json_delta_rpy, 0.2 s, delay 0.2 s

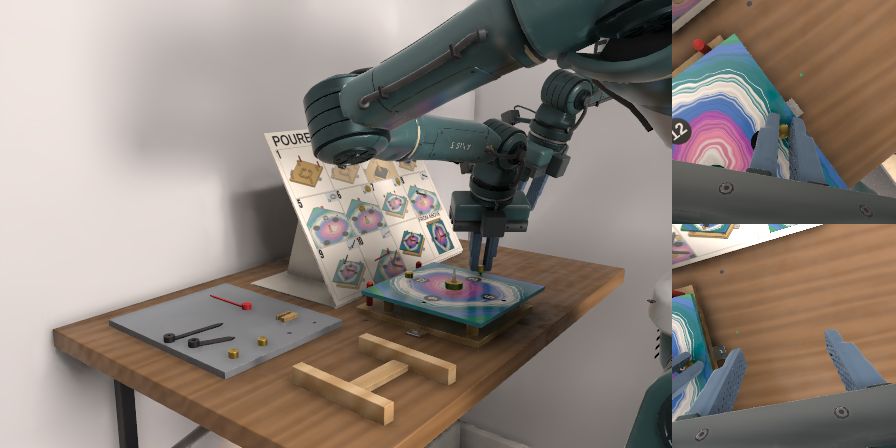R 366 -229 133, 32 0 -95, 6 -100 2, 76. L 355 -91 65, 24 -25 -94, -72 -69 0, 11. Base. Camera -147 773 354, 67 -71 -23, -72 -69 0

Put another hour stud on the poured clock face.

{"left": {"position": {"x": -0.6, "y": -0.2, "z": -1.8}, "grip": 0.00}}
